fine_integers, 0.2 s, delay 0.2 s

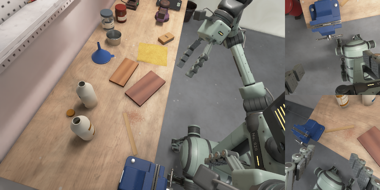R 498 -156 323, 32 55 -77, 28 -83 -48, 76. L 435 207 360, 0 0 -100, 0 -100 0, 116. Camera 605 206 695, 4 -49 -87, -97 -23 9
49785,-15554,32284,-25154,-2421,-5264,7566,43474,20731,35989,-31415,11,-19,11600

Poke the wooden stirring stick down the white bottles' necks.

54432,-12968,28589,-26179,1120,-3450,3496,43473,20720,35991,-31419,9,-8,11600
